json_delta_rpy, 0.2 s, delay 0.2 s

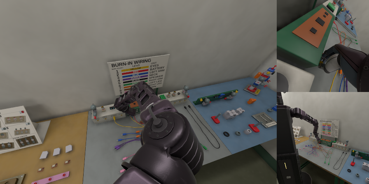R 371 -428 51, 16 7 -99, -80 -58 -17, 4, tips 11 31 103, 20 48 106, 4 49 105, -8 36 47, -18 35 43. Base. Head -60 46. Camera 88 -71 795, 35 -60 -72, -87 -50 0

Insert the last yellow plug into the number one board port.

{"arm": {"position": {"x": 0.2, "y": -2.2, "z": 2.4}, "grip": 0.00, "thumb": {"thumb_x": -0.1, "thumb_y": 0.2, "thumb_z": 1.1}, "index": {"index_x": 0.3, "index_y": -1.4, "index_z": -0.5}, "middle": {"middle_x": -1.0, "middle_y": -1.2, "middle_z": -0.5}}}
